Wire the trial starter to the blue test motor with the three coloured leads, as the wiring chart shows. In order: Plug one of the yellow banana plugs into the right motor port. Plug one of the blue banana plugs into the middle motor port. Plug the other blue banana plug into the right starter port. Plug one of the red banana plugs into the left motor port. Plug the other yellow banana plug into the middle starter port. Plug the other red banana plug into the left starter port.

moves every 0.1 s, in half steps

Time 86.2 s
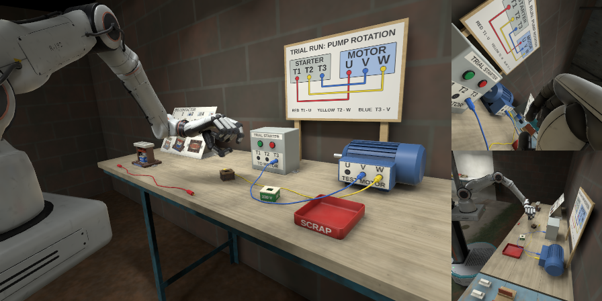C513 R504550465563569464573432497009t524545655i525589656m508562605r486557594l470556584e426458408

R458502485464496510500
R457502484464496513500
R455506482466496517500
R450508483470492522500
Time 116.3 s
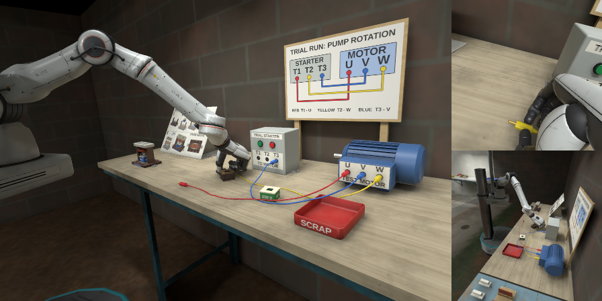C513 R497585506478593530580500560001t525549653i526581656m509562604r486557592l470556583e408461450

Rr500500496
Rt500505499i501495498m500500495r500500496l501501496
Rm500500495r500500496l501501497
Ri500496498r500500496l500501497
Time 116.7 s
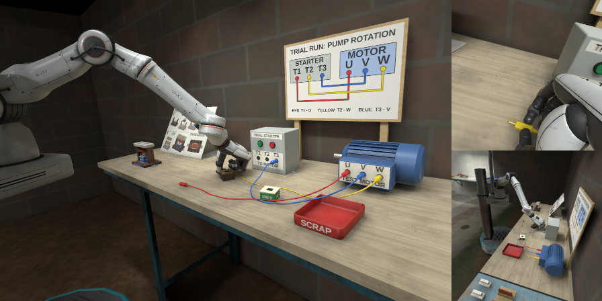C513 R497585505478593530580500560000t525550653i527580656m509562597r486557587l470558578e408461450

Rm500500496r500501496l500501497
Rt500505499m500500496r500501496l500501497
hold
Rm500501496r499501496l500501497
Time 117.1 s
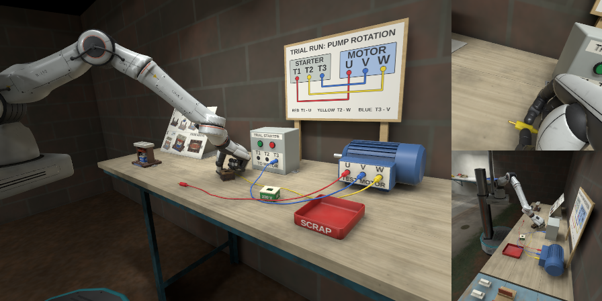C513 R497585505478593530580500560000t525550653i526580656m509562593r486558583l470559575e408461450

hold
hold
R496494499t500509498i501492497m500501499r500502499
R497484498500502500500t501512496i502489495
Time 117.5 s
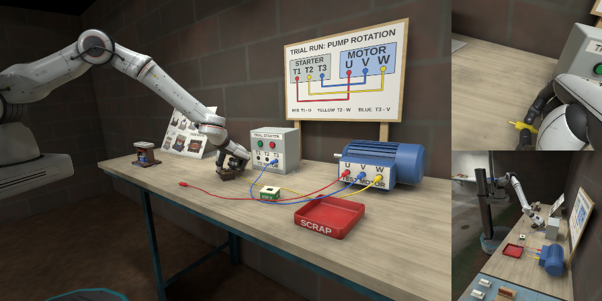C513 R496584505478593530580500560000t525550654i526580656m509563590r486560580l469559573e408461450

R499472494500510497500t501510496i502490495m500501499
R502464491501518493500i502491496r499501499
R504460485500526490500t501508497i501492497
R506462479499532489500t501510496i501491496
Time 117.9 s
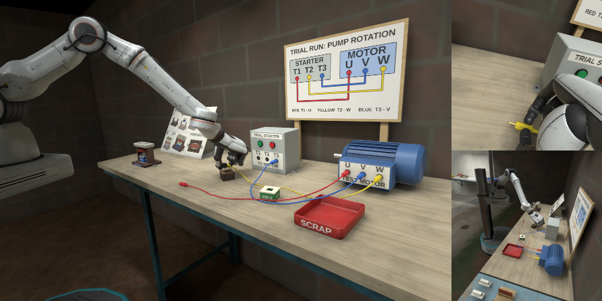C513 R498578504486593533587496549000t525550654i526579656m509564589r485561580l469560573e404452450

R509464476497534488500t502511495i502490495
R509472476499534489500t502512494i502488494
R509480479499530489500t502513494
R508484481497526490500
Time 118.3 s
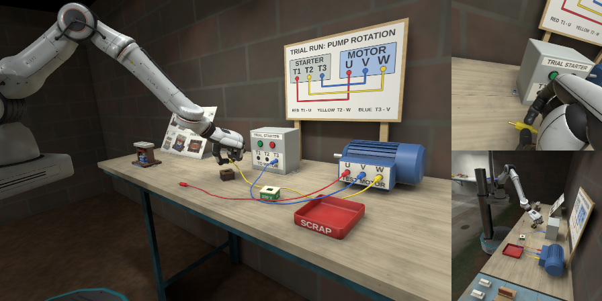C513 R501572498502594534596488526000t525551654i526579656m509564589r485561579l469560572e398443451

R505486484499524492500
R507486485499522492500
R507490485498520493500
R510490485498520493500
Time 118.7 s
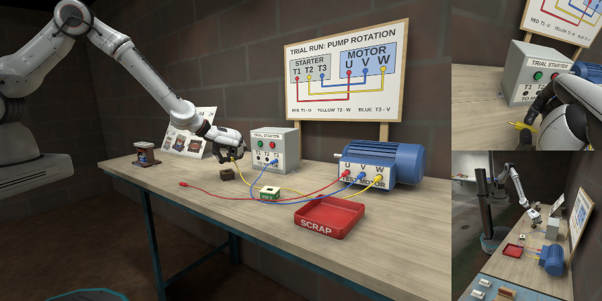C513 R503569494514594531598483507000t525551654i526579656m509564589r485561579l469560572e395439452

R510490485499520492500
R510492485499520492500
R510492485499522492500
R511492483499524492500
